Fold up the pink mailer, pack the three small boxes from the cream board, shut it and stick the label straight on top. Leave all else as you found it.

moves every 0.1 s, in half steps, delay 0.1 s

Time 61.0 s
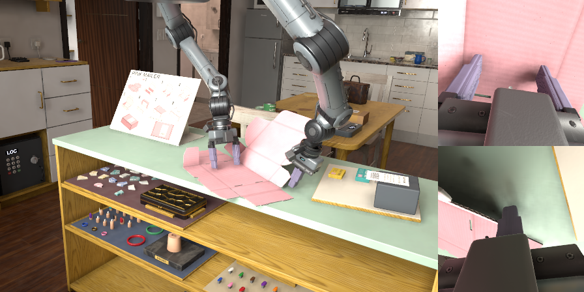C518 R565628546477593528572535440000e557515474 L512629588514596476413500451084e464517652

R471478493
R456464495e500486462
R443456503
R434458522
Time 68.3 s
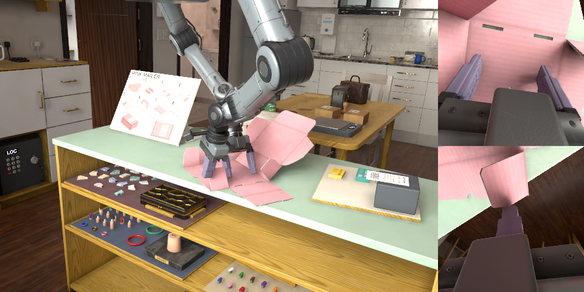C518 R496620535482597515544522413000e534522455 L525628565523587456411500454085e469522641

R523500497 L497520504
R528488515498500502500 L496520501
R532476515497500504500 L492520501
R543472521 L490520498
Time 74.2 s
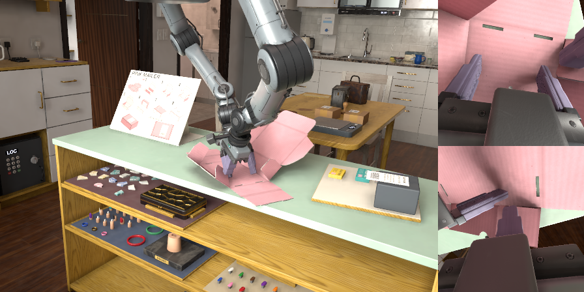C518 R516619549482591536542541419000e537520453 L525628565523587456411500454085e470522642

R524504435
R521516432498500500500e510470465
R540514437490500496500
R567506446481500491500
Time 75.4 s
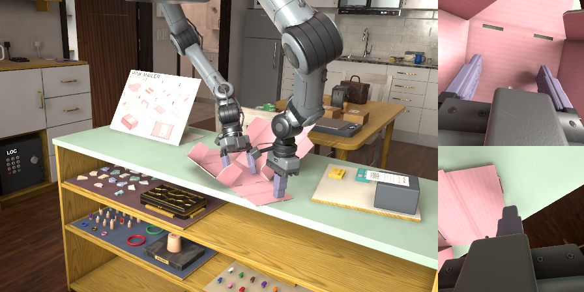C518 R550627515499600501546501411000e546514452 L525628565523587456411500454085e470522641

hold
hold
R495512503e503502509
R495520507
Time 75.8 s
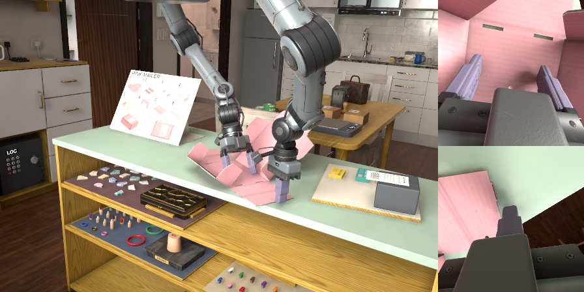C518 R551628515500600500546500411000e546514453 L525628565523587456411500454085e470522641

R494514511
R492504511
R492500515
R492498515
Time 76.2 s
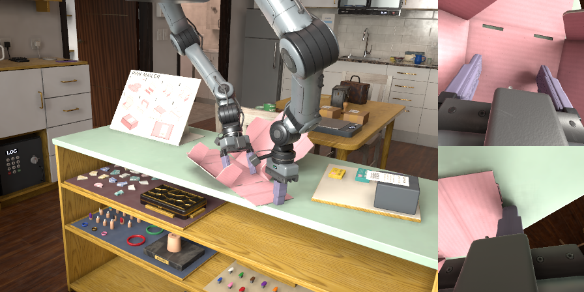C518 R550630517500600499546499411000e546516455 L525628565523587456411500454085e470522642

R492490515
R489480517506500503500
R489472519517500509500
R486466524530500515500
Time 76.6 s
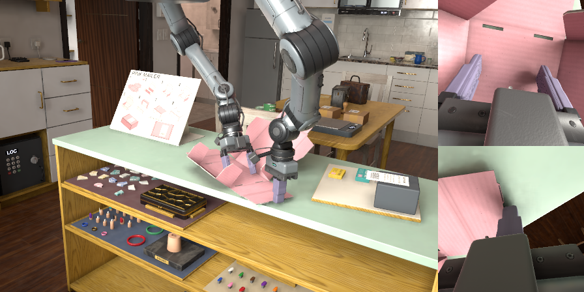C518 R550628518500600500546500411000e546514453 L525628565523587456411500454085e470522642

R483464530538500518500
R480466537537500520500
R475468543537500520500
R478476539536500518500
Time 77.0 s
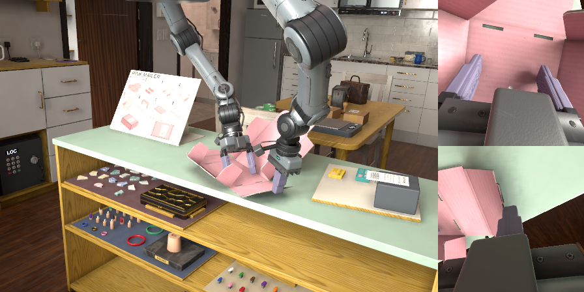C518 R548620521487596523544526414000e546508444 L525628565522587457411500454085e470522642

R498492500524500512500
R521514457513500506500 L497514504
R526548447 L497478508
R517570466e499522522 L492438515504500503509
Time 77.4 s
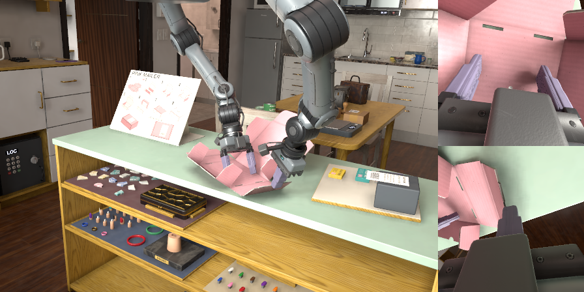C518 R550620517481591537541542419000e545506441 L525628565522587457411500454085e469521643

R503550492 L482422536511500508500
L471432556518502517500
L468438560521502520500
R501500496 L467444566523502520500
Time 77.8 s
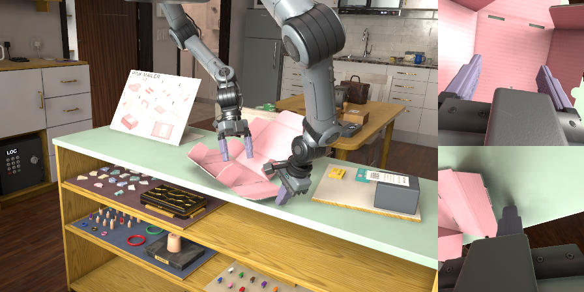C518 R551629515480590538541543419000e545508444 L520612573515592465411497454091e469514654

L470456576523502522500e522462528
L474466585523502522500e527462522
L482478590523504520500
L485494593525504522500
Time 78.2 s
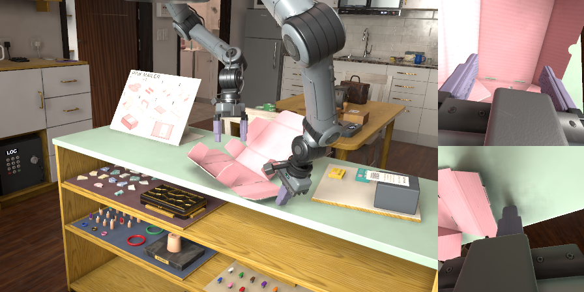C518 R551629515481591538541542419000e545508444 L515603590501598481411492455094e472506659

L492518588525502522500
L496534574521502520500
L495536544512502514500
L496528514505500507500
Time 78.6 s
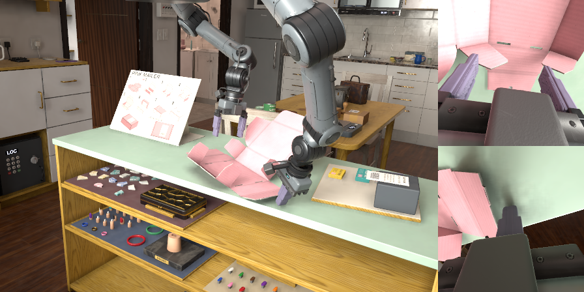C518 R551629515481591538541542419000e545508444 L513607608486599497412486455094e478505657

L496516499
L496506497500500502500
L494506497
hold
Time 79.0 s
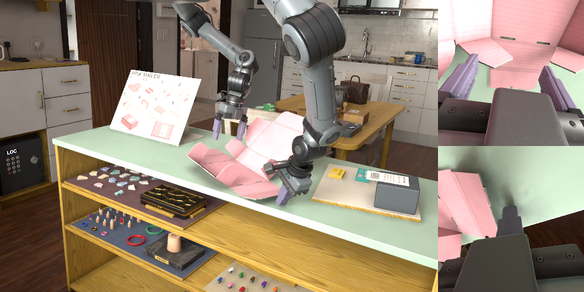C518 R551629515481591538541542419000e545508444 L513609608485599498412485454094e478506656

L492506497
L478504488497500504500
L461504480497500506500
L447508474496500510500
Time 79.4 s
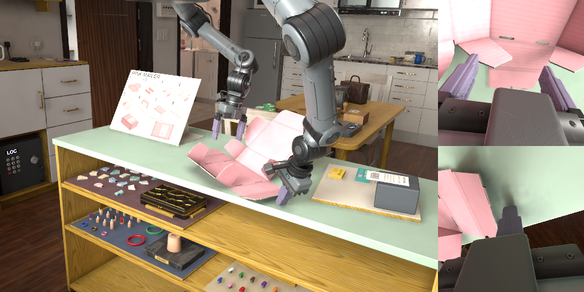C518 R551629515481591538541542419000e545508444 L511609607484599498412485454094e477506657

L444514471494500509500
L455522477500500498500
L472522485506502489487
L491516494504502490500
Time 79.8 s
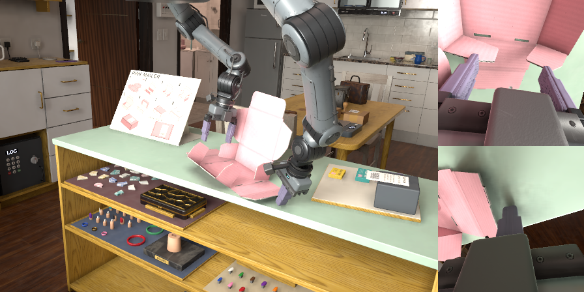C518 R551629515480591538541542419000e545508444 L501611602485599498412486454094e472509657

L508514503501500496461
L515518506503498496500
L515522506505498495460
L506524503505500493468e502502498
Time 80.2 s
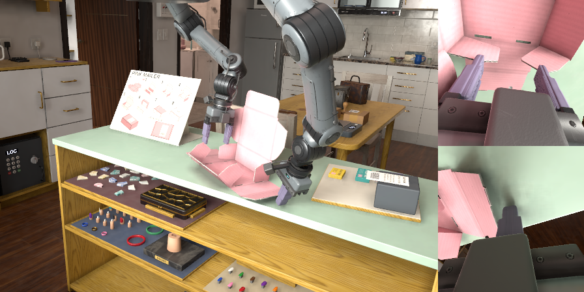C518 R551629515481591538541542419000e545508444 L503612603488599500412489454064e473509656

L500524502503500492460
L498526500503500492500
L492528499503500494500
L486526496
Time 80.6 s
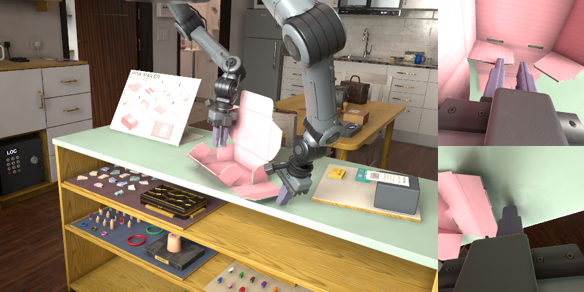C518 R551629515481591538541542419000e545508444 L506615604494600503411496454017e472509657

L486524496500500502500
hold
hold
hold
